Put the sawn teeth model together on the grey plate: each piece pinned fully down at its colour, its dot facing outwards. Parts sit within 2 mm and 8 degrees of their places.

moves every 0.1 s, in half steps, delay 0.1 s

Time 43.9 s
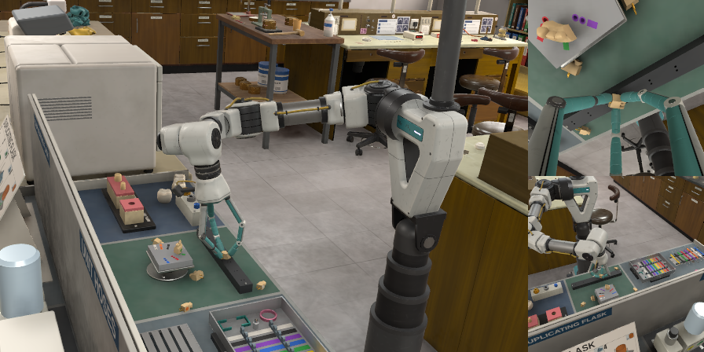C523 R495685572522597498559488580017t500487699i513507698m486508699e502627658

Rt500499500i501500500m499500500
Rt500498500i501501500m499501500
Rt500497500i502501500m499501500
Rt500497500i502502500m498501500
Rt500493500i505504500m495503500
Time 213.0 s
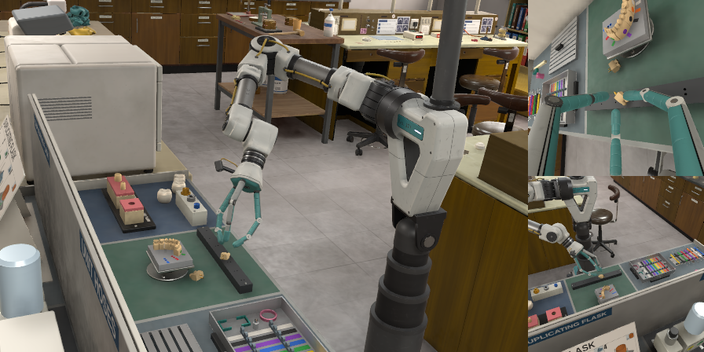C523 R497679576478569431521572566026t500481700i517510700m483509700e514591706

R498526480500502500500
R498528480
R499522482
R502516487
hold
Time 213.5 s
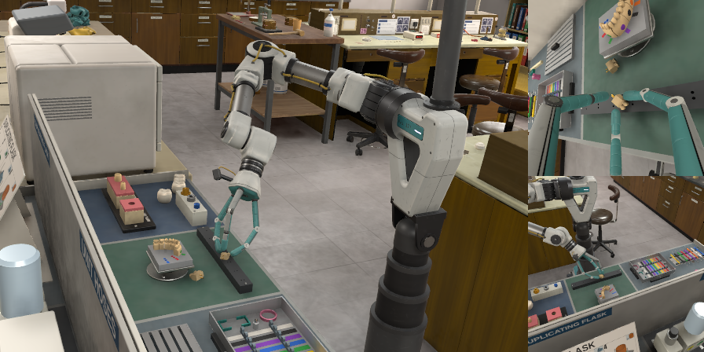C523 R496683573478569431522572566026t500481700i517510700m483509700e512595703

hold
hold
R503500498t500503500i497499500m503499500
Rt500509500i493496500m505498500
Rt500505500i491495500m505498500
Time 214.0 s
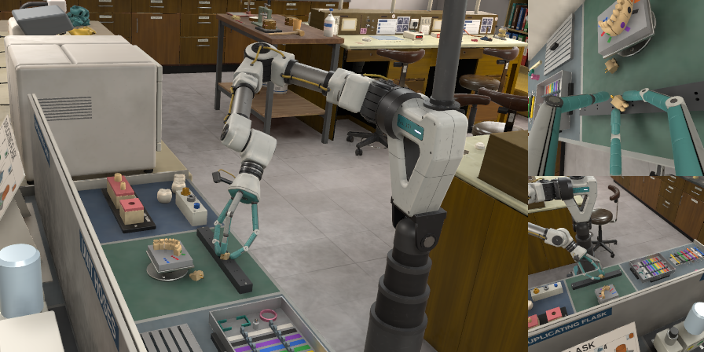C523 R496684572478569431522572566023t500482700i516509699m484509700e511596702

Rt500505500i496498500m505497500
Rt500502499i497499498m504498498
Rt500506497i492497496m510495496
Rt500509496i487494494m513493494
R502500499
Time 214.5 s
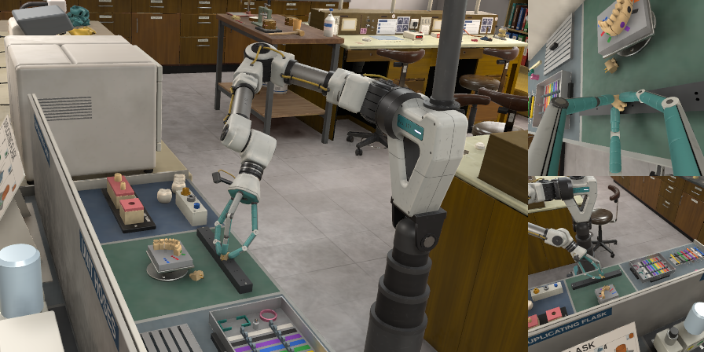C523 R496685572478569431522572566012t500490698i512506699m487506699e511596702

Rt500504499m513495495
Rt500502500m514496496
R503500498i487496496m514497496
hold
Ri487497496
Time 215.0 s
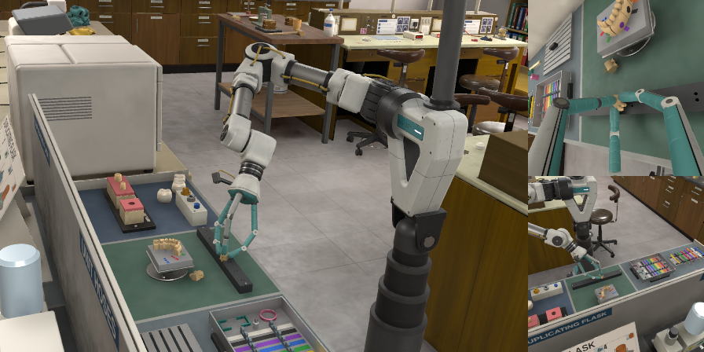C523 R496685572478569431522572566008t500494697i512504698m488504699e511596702

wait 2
Rm514498495
Ri486498495
R503500498
R503502498
Ri486498496
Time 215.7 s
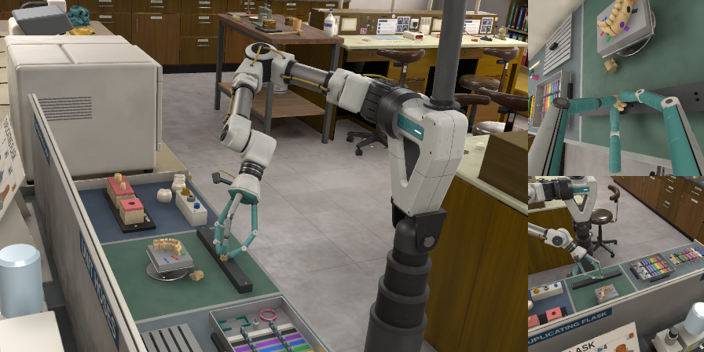C523 R496685572478569431522572566008t500494697i512504699m488505699e511596702

Ri487498496
Rt500502500m514498496
Rt500501500i486498496
hold
R503496498
R503488498e503486501
R505478497502498503500
R506472494503496510500i485498495m515498495
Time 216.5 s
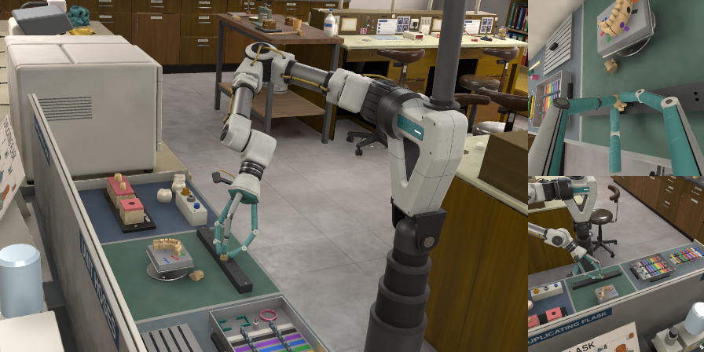C523 R496685572478569431522572566009t500494697i512505699m488505699e511596702

R510472489508488521500
R514482485513478534500i485498495
R517490478519466552500i486499495m514498495
R521496473528456567500e483474447
R524498470533450580500t500499500e479464424
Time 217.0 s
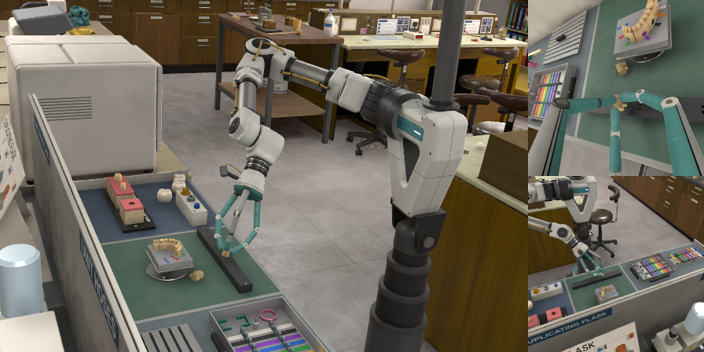C523 R498681570473569433498569572008t500494697i511505699m488505699e510592699

R526498466539444586500m515499495
R527498463545442587500
R527498463549442587500e487438373
R527498463552444588500t500504499i488494496m512494496e497430353
R529498462555444586500
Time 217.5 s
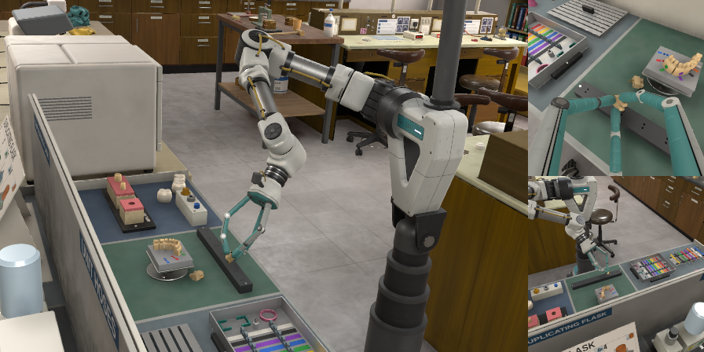C523 R501681564458567439438528574009t500493697i512505699m488506699e506583679

R527498463559446584500i488495496
R527498463562446582500m512496496
R527498463566448580500i488497496m512497496e560428311
R527498463569448578500e580430309
R527498463573450576500m513497496e596438313
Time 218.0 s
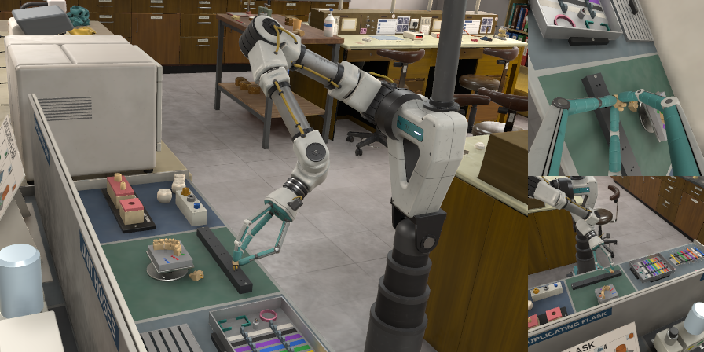C523 R505681557442562447419459541008t500494697i512504699m488504699e511569645

R526500466575454572500i487497496e597460334
R524500470571458565500e569492378
R521500473563464556500e536516420
R517500478552472544500e514528450
R512500486539480530500i487497496e505526469
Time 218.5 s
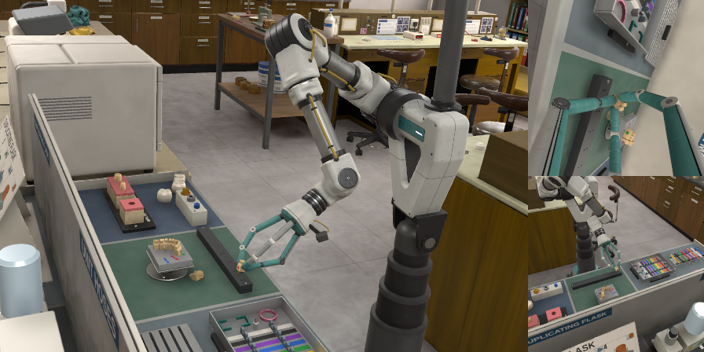C523 R509680551430555455443419489008t500494697i512504699m488505699e526562614

R510502489525488518500e497526483
R506506494512494509500i487498496m513498496e486526499
R505508497e483526503
R502506499t500502499m514497495e485518506
hold
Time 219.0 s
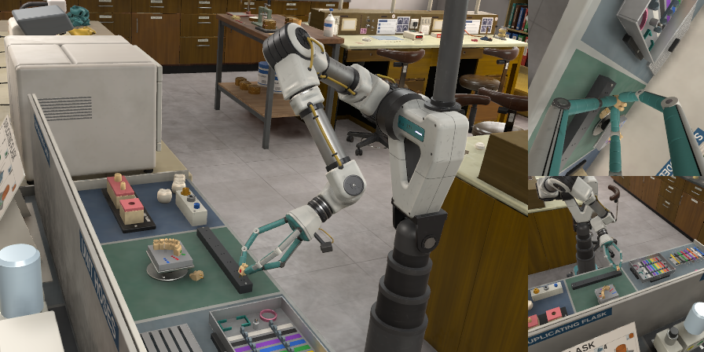C523 R510682550427554458453416473008t500495697i512505699m488505699e526567611

Ri486497495
Rm514497495
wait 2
R502498499502502496500
R501496497506504487500
R500492496512510477500t500501500i486498495m514498495
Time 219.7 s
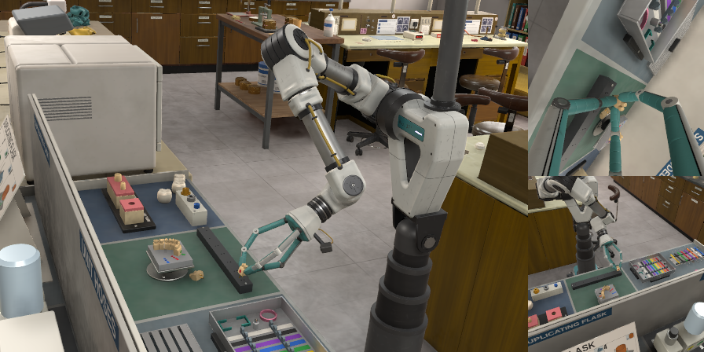C523 R510682550427554458453416473008t500495697i512505699m488505699e525568611

R499488494516512468500
R500486493516512468500
R500488493511510472500
R503492494508506482500
hold
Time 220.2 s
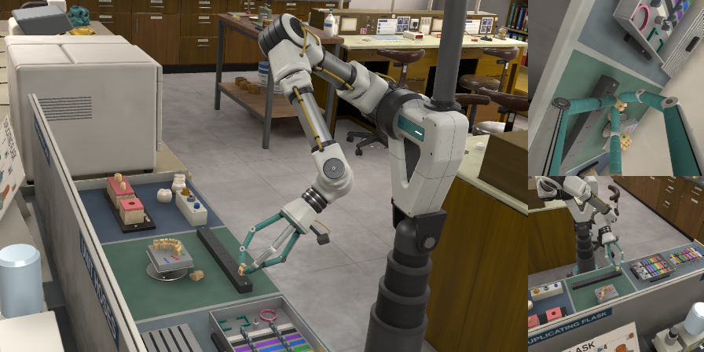C523 R510681550435570469437428470008t500494697i512505699m488505699e523563619

hold
hold
hold
hold
Rt500501500
hold
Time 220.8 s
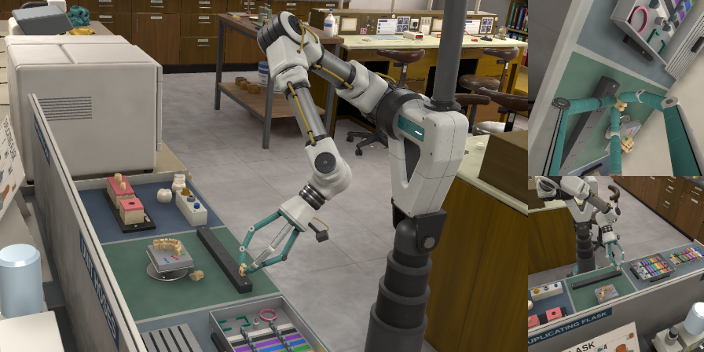C523 R510681550438573471433432470008t500494697i512505699m488505699e522562621

R503498501
Rt500500499
hold
Ri486499496
R502498499
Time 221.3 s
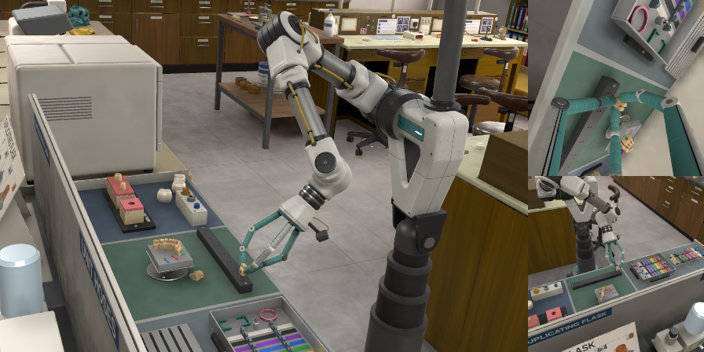C523 R510681550438573471433432470008t500494697i512505699m488505699e522562621

Rt500500501
hold
hold
R502500499
Rm514498495
R502502499
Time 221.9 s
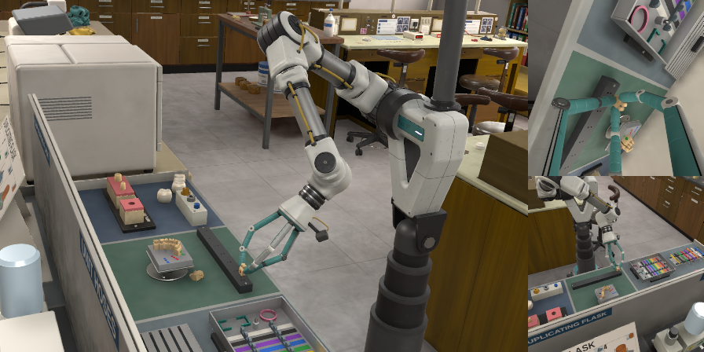C523 R510681550438573471433432470009t500494698i512505699m488505699e522562621

R502502499
R503504498
R503506498
R503508498
R502506499m514499495
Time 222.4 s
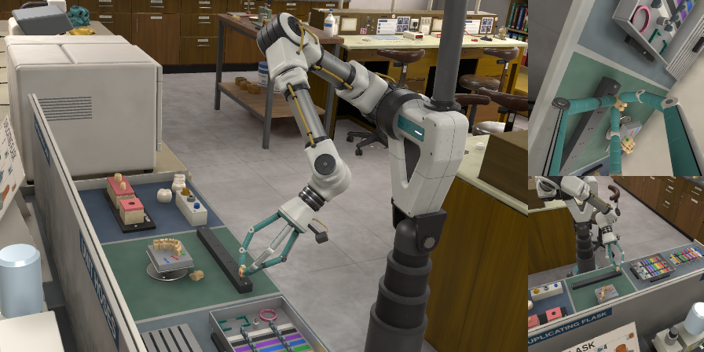C523 R510682550438573471433432470009t500494698i512505699m488505699e522563621

R502506499i485498495
hold
Rt500503499i488494496m512494496
hold
hold
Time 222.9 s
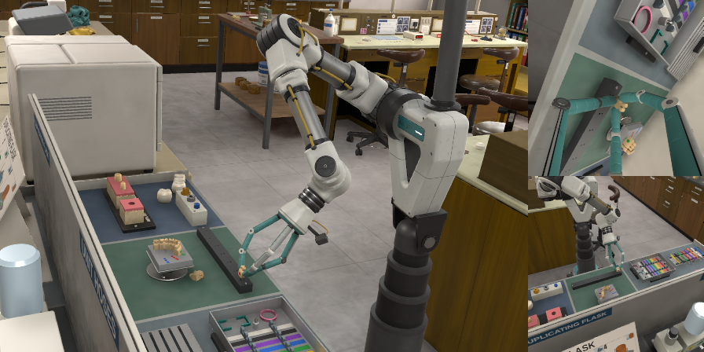C523 R510683550438573471434431470008t500495697i511505699m488506699e522563620

R502498499t500502499i488496496
R502494499i488497496m512496496
R503490498
R504490500
R507492500
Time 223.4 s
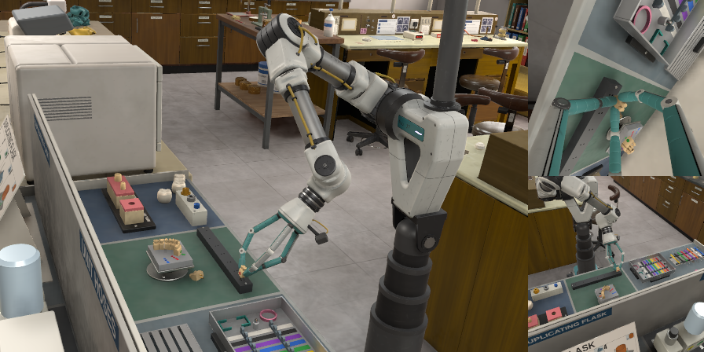C523 R510683550438573471433432470007t500495697i512504699m488505699e522563620

R507498500500498500500i487498496
Rm513497496
R503502498
R503504498
R503508498
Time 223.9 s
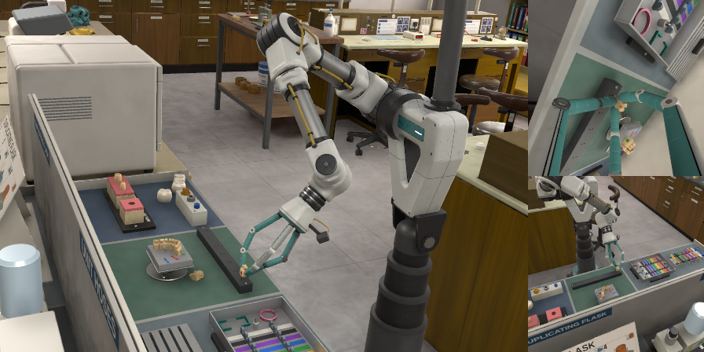C523 R510682550439573470434432469007t500495697i511504699m488505699e522563621

R502508499
R502506499
hold
Rt500501500
Rm514497496
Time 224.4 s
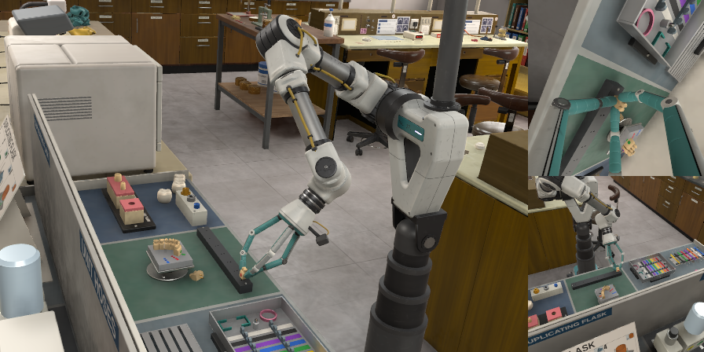C523 R510684550439573470434432469007t500495697i511504699m488505699e522564620

hold
Ri486498495
hold
hold
R504494500
R502488499501498495500
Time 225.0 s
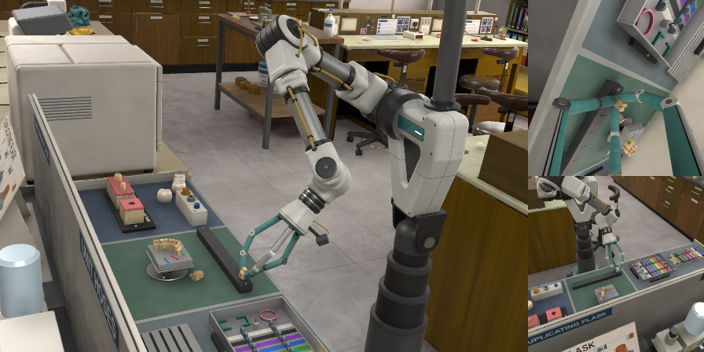C523 R510684550439573470434432469008t500495697i511504699m488505699e522564620

R500484500504496486500t500501499
R497482502507492473500
R493482504511486456500
R491482501513482451500
R492484498510484454500t500500501i486499496m515498495
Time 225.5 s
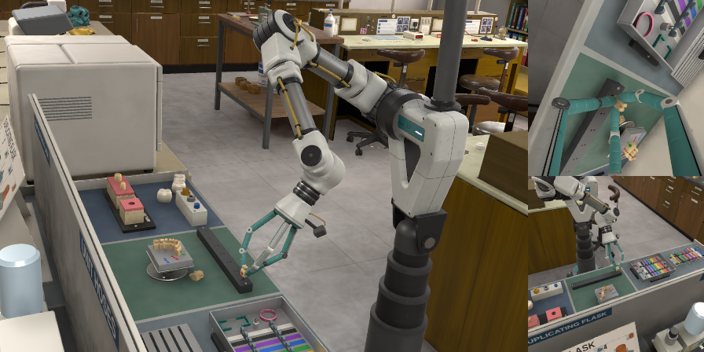C523 R511682550449581471427441465007t500495697i511504699m488505699e519562629

R495490496506488466500
hold
R502500496m514497495
R502504496t500500499
R503508498
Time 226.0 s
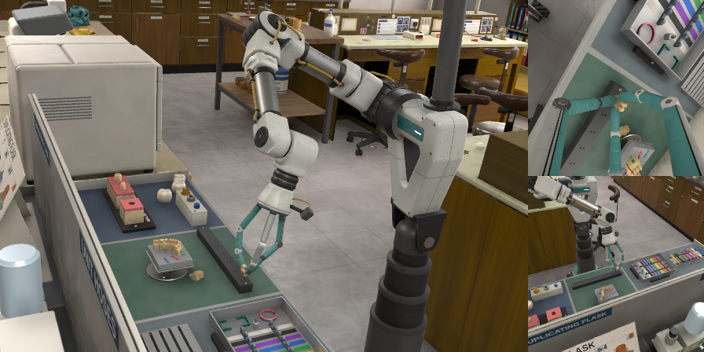C523 R511681550470591472419460456008t500495698i511505699m488505699e513565641

R502508499
Rm514498495
hold
hold
R503500501
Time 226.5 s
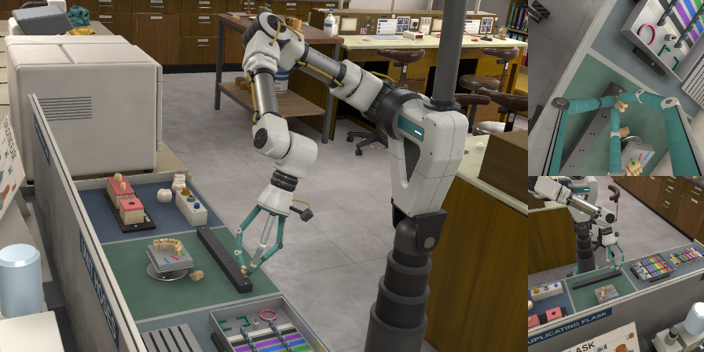C523 R511682550470591472419460456008t500495697i511505699m488506699e512566641

R503496501500500500500t500500501
R502494499t500502499i489495496m512494496e500496507
R502492499497498499500e501496509
R502492496m512495496
R502494496496496498500i487497496
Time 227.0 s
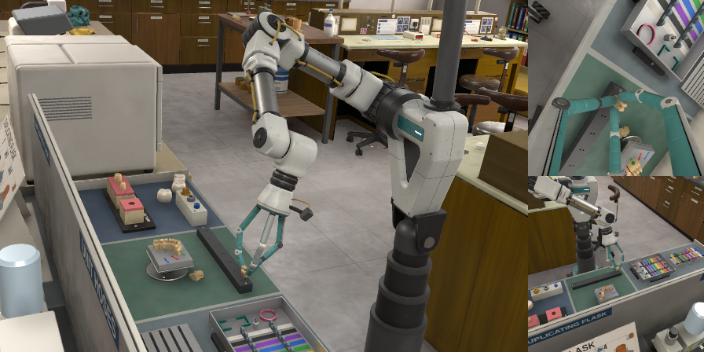C523 R511682550470591472419460456007t500495697i512504699m488504698e513566642

R502498496t500502500m512497497
R501502497i487498496
R502504499m512497496
R502506499
R502506499m513497495
